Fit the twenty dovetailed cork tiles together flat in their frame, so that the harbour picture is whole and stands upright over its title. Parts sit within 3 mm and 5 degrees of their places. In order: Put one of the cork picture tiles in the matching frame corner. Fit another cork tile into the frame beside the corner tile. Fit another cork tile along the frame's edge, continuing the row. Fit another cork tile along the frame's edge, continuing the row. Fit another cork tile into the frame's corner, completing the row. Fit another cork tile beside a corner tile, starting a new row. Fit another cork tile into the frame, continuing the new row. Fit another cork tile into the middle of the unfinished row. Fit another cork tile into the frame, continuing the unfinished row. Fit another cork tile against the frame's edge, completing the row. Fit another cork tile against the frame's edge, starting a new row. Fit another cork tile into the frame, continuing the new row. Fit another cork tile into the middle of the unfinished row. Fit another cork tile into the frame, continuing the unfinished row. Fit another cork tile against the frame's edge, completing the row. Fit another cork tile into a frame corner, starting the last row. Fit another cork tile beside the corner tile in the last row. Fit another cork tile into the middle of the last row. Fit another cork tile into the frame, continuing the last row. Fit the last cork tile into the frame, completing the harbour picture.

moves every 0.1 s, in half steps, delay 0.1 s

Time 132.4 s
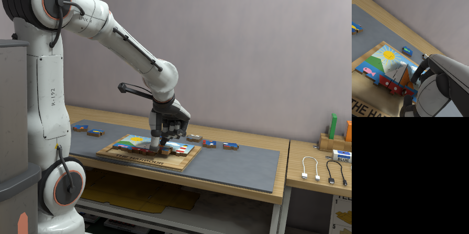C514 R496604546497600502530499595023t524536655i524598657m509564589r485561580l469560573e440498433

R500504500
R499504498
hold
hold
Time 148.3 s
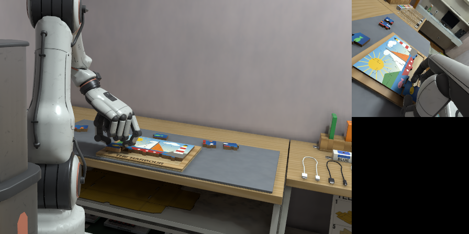C514 R461604546502600500596498471024t524536655i524598656m509564589r486561580l469560572e440500456

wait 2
R502500499
R504502498
R504506498
R501506497
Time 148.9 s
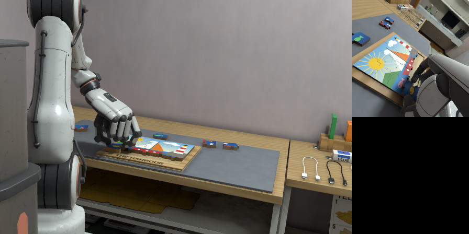C514 R461605546502600500596498471024t524536655i524598656m509564589r486561580l469560572e440500456

R499506498
R499506498t501511496i502490496
Rt500504499i500496499
Rt500499500i500501500
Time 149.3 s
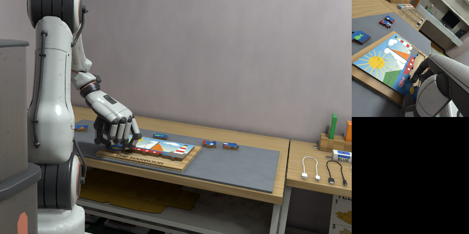C514 R461607546502600500596498471024t524536655i524598656m509564589r486561580l469560572e440500457

Rt500498500
Rt500497500i500503500
Rm500499503r500499502l500499502
Rt500498500m500498509r500496505l500498505
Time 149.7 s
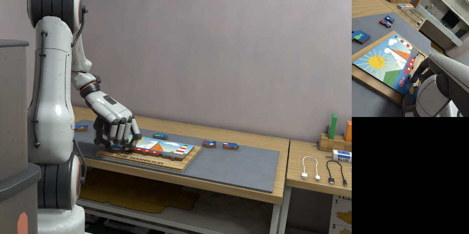C514 R461607545502600500596498471026t524535655i524599656m509564589r486561580l469560572e440500457

Rm500497511r500497509l501496506
R502498499m500499510r500499506l501498507
R502486499m500500507r500500503l500500505
R500476500m500501505r500500503l500501504
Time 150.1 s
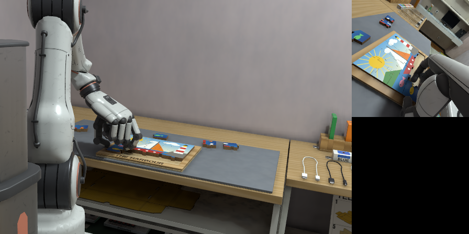C514 R461607546502600500596498471027t524533655i524601657m509561600r486557588l469556579e440500457

R499482498l501500502
R501494497r500500503l501500502
Rm500500501r500500503l501499501
Rr500500503l501499501
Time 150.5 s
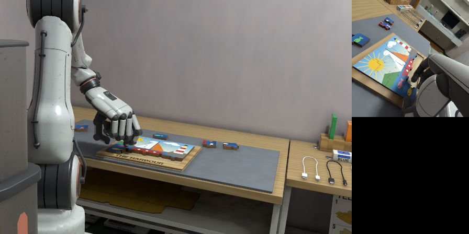C514 R461603546502600500596498471028t524533655i524601657m509562605r486557591l469556583e440500455

R502498499l501499501
R517490504
R535484511500498500500
R562486519501496502500
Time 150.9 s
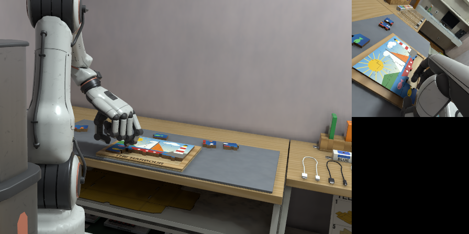C514 R462603546502600500596498471028t524533655i524601657m509562605r486557593l470555584e440500456

R588492528500494500500
R610496534500492500500
R620498539500492500500
R625496541501492497500
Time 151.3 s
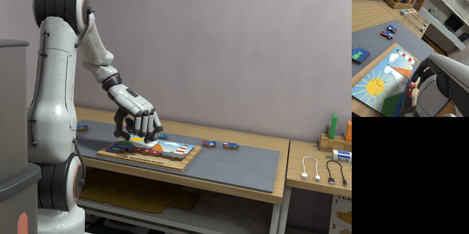C514 R483601553501600500597499476028t524533655i524601657m509562605r486557594l470555585e444501461

R624498542501492497500
R625498541501492497500
R623498540503492497500
R623496540503490497500
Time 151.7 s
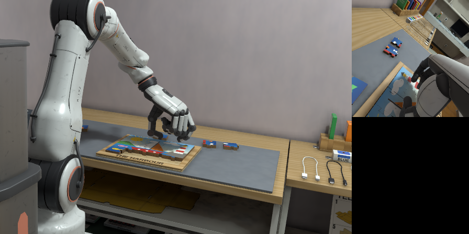C514 R506601562500600499598500481028t524533655i524601657m509562605r486557594l470555585e450504468

R623498540503490497500
R623498540503492497500
R623498540503492497500
R613504537503492497500
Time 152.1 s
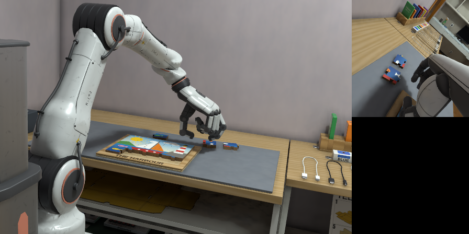C514 R536601572500600499599500489028t524533655i524601657m509562605r486557594l470555585e463512481

R598510533503492497500
R573516524
R547518515503498497500
R521512509
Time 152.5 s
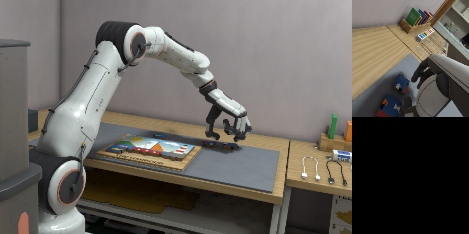C514 R555604578500600499600500493028t524533655i524601657m509562605r486557594l470555585e472520488

hold
R498496501501498497500
hold
R499498498
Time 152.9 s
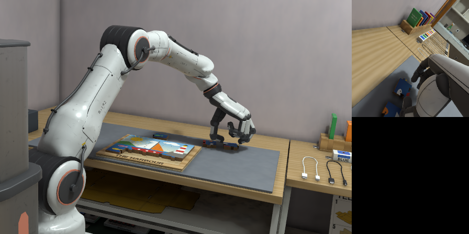C514 R557605579501600499600499494028t524533655i524601657m509562605r486557594l470555585e472520488

R499500498
R499506498
R499512498
R499514498
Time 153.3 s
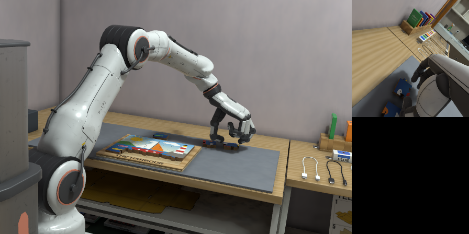C514 R557606579501600500600499494028t524533655i524601657m509562605r486557594l470555585e472520488

R500512500t500505500i500498500
Rt501510500i501492500
R499502498t500511500i501488500
Rt500501499i500499499m500500499
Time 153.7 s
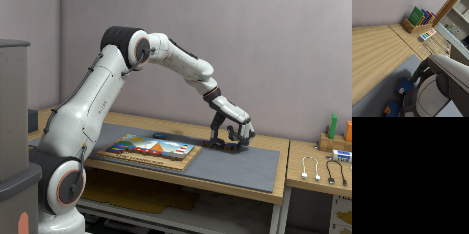C514 R557608579501600499600499494022t524537655i524599657m509562605r486557594l470555585e472521488

Rt500506496i501494496m500500497r500500497l500501497
Rt501512494i502489494m500499495r500500496l501500496
R499494498t501514495i502487495m500500495r500500496l501501496
R499480498i502486495m500500495r500500496l501501496
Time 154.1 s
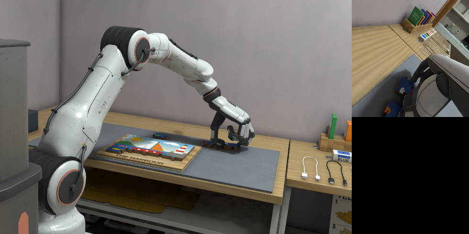C514 R557608579501600500600499494022t524537655i524598656m509562602r486557591l470556582e472521488

R497466499500498500500m500500496r500500496
R489460494500488500500m500500496r500501496l500501497
R476464488500476500500m500500496r500501496l500501497
R459472480502458499500m500500496r499501496l500501497
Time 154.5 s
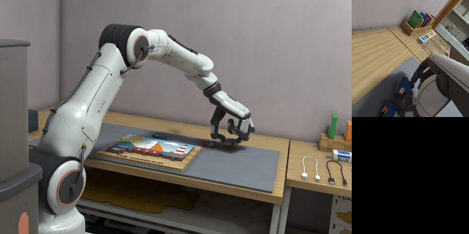C514 R555602578501600499600499500022t524537655i524598657m509562596r486558585l470557577e470516484

R441484473502442499500m500500496r499501496l500501497
R430492467500430500500m500501496l500501497
R426496468501426502500
R434498471502436504500m500502498r500502498
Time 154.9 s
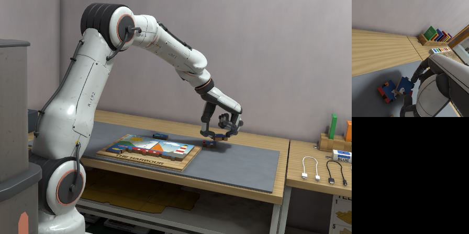C514 R542599573502600500590498544023t524537655i524598657m509562591r486558581l469559573e461505467

R446498475503448503500
R454500478502452504500
R455500480501454502500
R455498480501456502500
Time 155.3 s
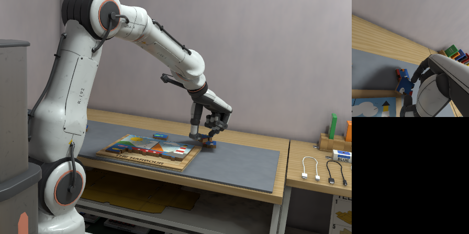C514 R531599568501600501565499576023t524537655i524598657m509564589r486560580l469559573e456501457

R456498482502456504500
R457498481502456504500
R455500480502454504500
R450498480502450504500
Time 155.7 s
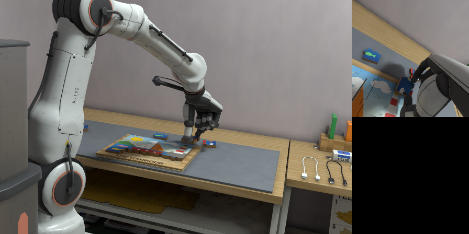C514 R521599564501600501537498593023t524537655i524598657m509564589r486560580l469559573e454500452

R450498478500448504500
R447498477500446504500
R437498474500438504500
R427498470500428504500
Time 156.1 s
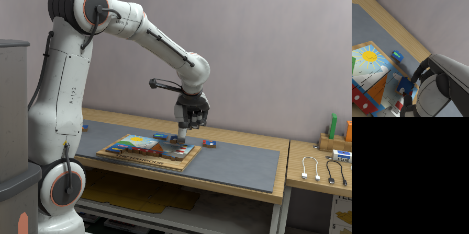C514 R510599559500600501498499600023t524537655i524598657m509564589r486560580l469559573e453500450

R421498468500422504500
R418500465498416505500
R418500465495416504500
R416500466495416504500
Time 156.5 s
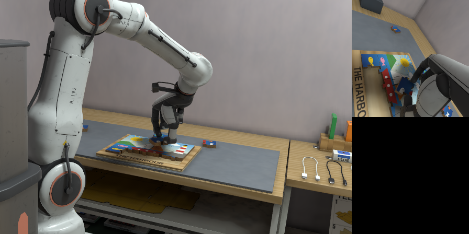C514 R493599552500600501442499582023t524537655i524598657m509564589r486560580l469559573e455500452

R422504470496424506500
R430510473496432506500
R448514479495448504500
R466514486495466504500
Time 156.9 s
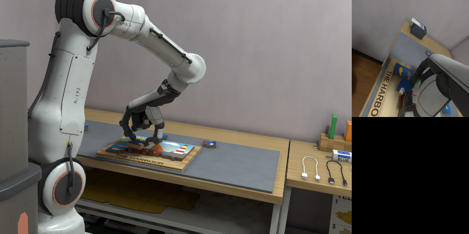C514 R477601545499600500408499540023t524537655i524598657m509564589r486560580l469559573e456501457

R484508492497482503500
hold
R499500498
hold
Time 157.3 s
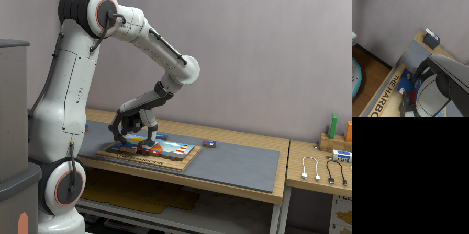C514 R474602544498600498404499529023t524537655i524598657m509564589r486560580l469559573e456502459

hold
hold
R499502498
R497506499
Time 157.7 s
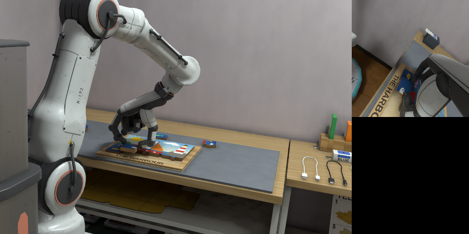C514 R474602544498600498404499529023t524537655i524598657m509564589r486560580l469559573e457502459

R496508502
R498506501
R500504500
R499504498
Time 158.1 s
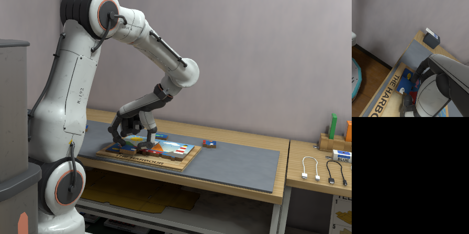C514 R473604544498600498404499529023t524537655i524598657m509564589r486560580l469559573e457502460

hold
R499500498502500499500
hold
hold
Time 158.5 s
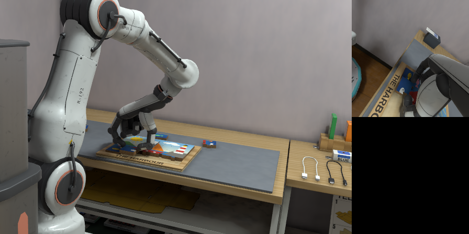C514 R473605544498600498404499529023t524537655i524598657m509564589r486560580l469559573e457502460

R502502499500502500500
R502506499t501511496i502490496r500501499
R499506498t500504499i500496499
Rt500499500i500501500r500499500
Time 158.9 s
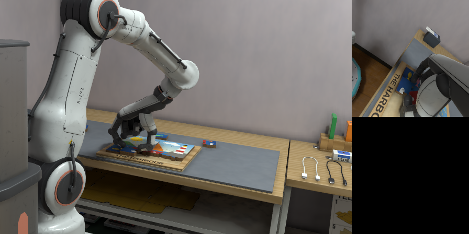C514 R473606544498600498405499530023t524537655i524598657m509564589r486561579l469559573e457502460

R499498498502500499500t500498500r500499500
Rt500497500i500503500
Rt500497500m500499504r500499502l500499502
Ri500501500m500498509r500496504l501496504
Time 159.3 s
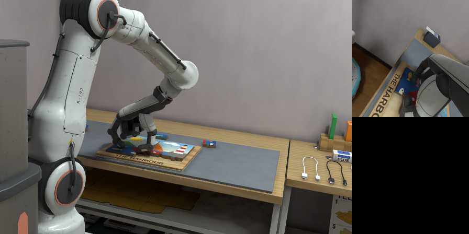C514 R473606544499600499405499530027t524534655i524601657m509564590r486559580l469559573e457502459

Rm500497511r500498508l501497508
Rt500499500m500499510l501499505
R499486498m500500507r500499505l501500503
R502476499500502500500r500500503l500500502
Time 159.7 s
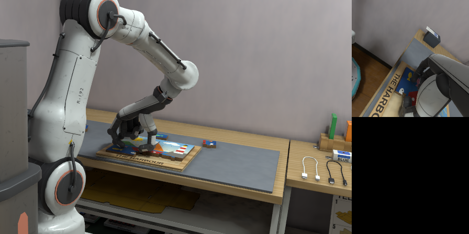C514 R473605544498600499405499530027t524533655i524601657m509561603r486557588l470556580e456502459

R513476505500508500500r500500503l500500502
R528482514501516502500r500500503l500500503
R553490528501528502500m500500501r500500503
R575494540500542500500l501500502
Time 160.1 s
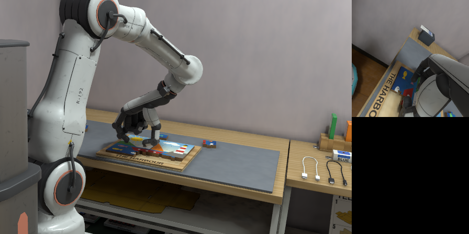C514 R478601547498600499408498538027t524533655i524601657m509562605r486556592l469555583e457502459

R591496551502550499500r499501502l501500502
R599498554501556497500
R604500556501558497500
R604498556503558497500
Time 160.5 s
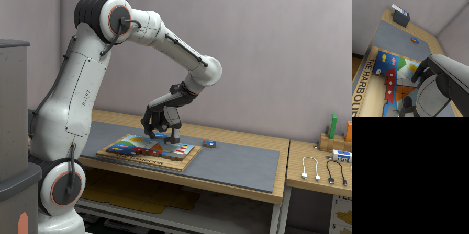C514 R497601558497600499429499570027t524533655i524601657m509562606r486557594l470555585e463504463

R604498556505558496500
R602498557505558496500
R602498557504558494500
R599498556504558494500
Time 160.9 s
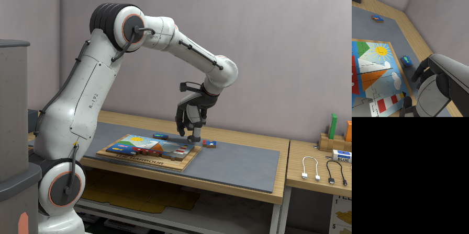C514 R520601571497600499465499594027t524533655i524601657m509562606r486557594l470555585e470508467

R594502554504554494500
R582510546502546495500
R562516535502536495500
R540516522505524496500
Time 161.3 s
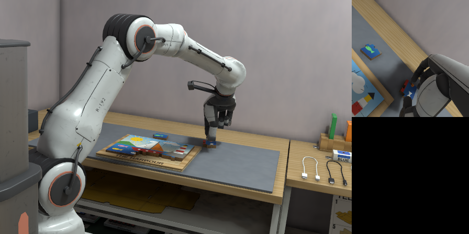C514 R539603582498600500501500600027t524533655i524601657m509562606r486557594l470555585e476513474

R517510510
hold
hold
hold
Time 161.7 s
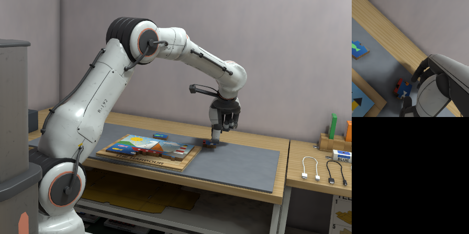C514 R542605584499600501509499600027t524533655i524601657m509562606r486557594l470555585e478515475

R499498498499500498500
hold
R500500500
R500508500
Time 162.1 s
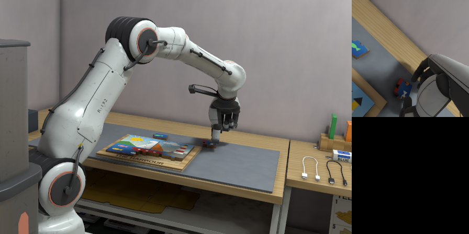C514 R543605584500600501509499600027t524533655i524601657m509562606r486557594l470555585e478515475

R500514500
R497514499
R497508499t500508500i500494500
R499502498t500512500i501489500
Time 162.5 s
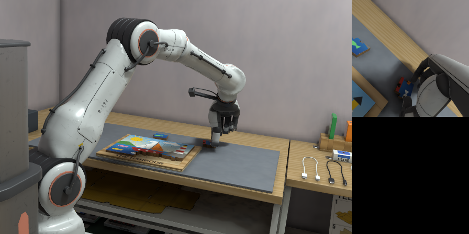C514 R543608584500600501509499600025t524534655i524599657m509562606r486557594l470555585e478515476

Rt500503499i500498499r500500499l500500499
Rt501506497i501495497m500500497r500500497l500500497
Rt501511495i502490494m500499495r500500496l501500496
Rt501514495i502487495r500500496l501501496
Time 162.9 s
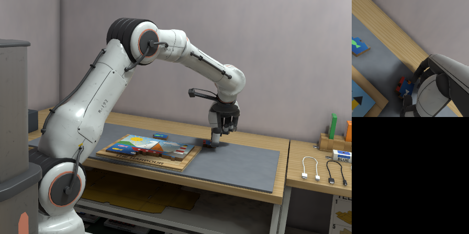C514 R543608584500600501509499600022t524537655i524598657m509561603r486557591l470556582e478515476

R499488498m500500495r500500496l501501496
R499474498i502486495m500500495r500500496l501501496
R492462492500506500500t501514495r500501496
R480460484500514500500m500500496r500501496l500501497
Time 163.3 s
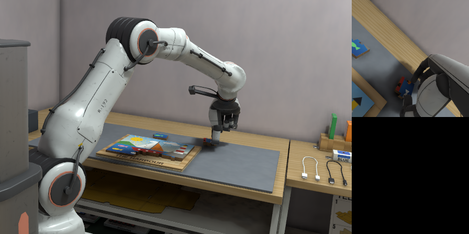C514 R542604584500600501510499599022t524537655i524598657m509561597r486557586l470557577e477514475

R466468475500526500500m500500496r500501496l500501497
R455480465500536500500
R447490457500542500500m500501496r500501497l500501497
R447494457500542500500
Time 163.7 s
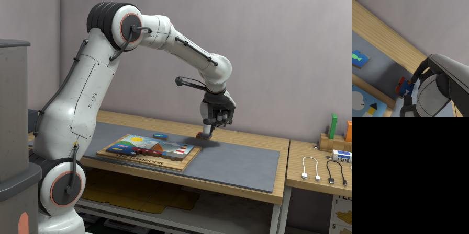C514 R535600578500600502531498595022t524537655i524598657m509561593r486558583l470558575e469508468

R453498461497538499500m500502498r499502498l500501498
R457500464497536499500m500502498
R455500465498536501500
R455498465498536501500r500502499
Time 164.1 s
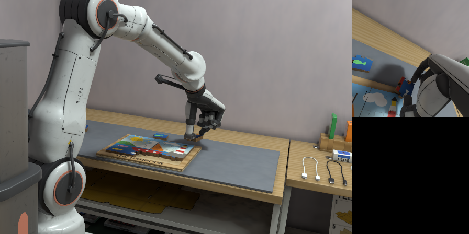C514 R524599569500600502560498580023t524537655i524598657m509564589r486560580l469559572e455501456

R457498464498538501500
R454498463497538499500
R453498461497538499500
R447500457498544501500
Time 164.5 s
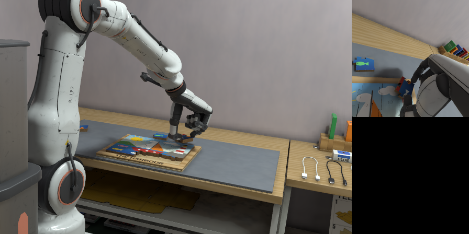C514 R514599561501600503580498560023t524537655i524598657m509564589r486561580l469559572e448499448

R436500446498554501500
R428500441498562501500
R418500434498570501500
R412502430496572502500
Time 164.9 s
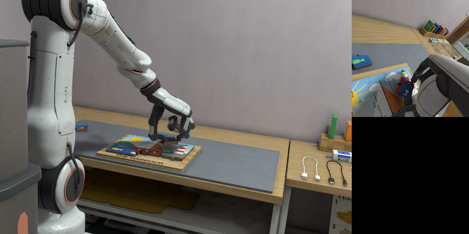C514 R499599548502600504598498519023t524537655i524598657m509564589r486561580l469559572e443498441

R416506433496570502500
R427512439497562503500
R447516455495544504500
R467516473495528504500
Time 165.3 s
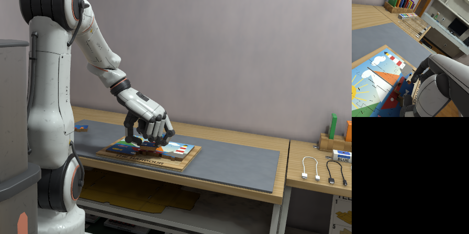C514 R485600537504600504597498477023t524537655i524598657m509564589r486561580l469559572e443498441

R484510487
hold
hold
hold
